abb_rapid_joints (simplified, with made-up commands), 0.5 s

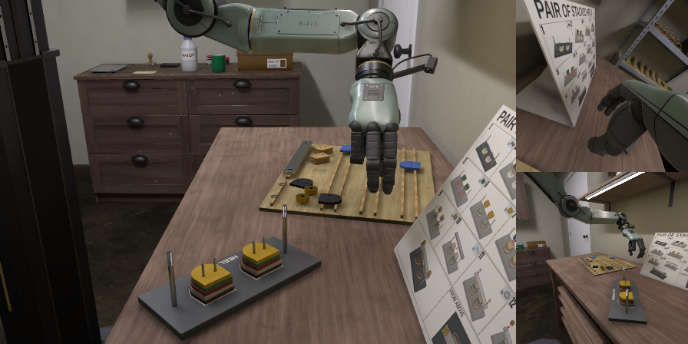R joints -4 35 54 -39 -89 95, 710 -87 137, 4 -3 -100, 1 -100 3, 61, tips 20 16 149, 31 96 150, 8 96 150, -13 49 79. Torso joints 825. Base. Camera 737 -925 452, -27 90 -35, 96 28 -2
MoveAbsJ [-4.1,34.6,53.9,-38.9,-89.3,95.0], v10, fine, tool0;
g_MoveTo 60.9;
Set_thumb [19.5,16.2,148.8];
Set_index [31.3,96.0,150.3];
Set_middle [8.5,96.4,149.8];
Set_ring [-13.3,48.6,79.4];
Set_torso [825.5];
Set_base [0.0,0.0,0.0];

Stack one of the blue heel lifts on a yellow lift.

MoveAbsJ [-10.0,37.4,50.5,-38.5,-79.8,82.4], v200, fine, tool0;
g_MoveTo 61.3;
Set_thumb [19.6,16.3,148.8];
Set_index [31.2,96.2,150.4];
Set_middle [8.5,96.6,149.8];
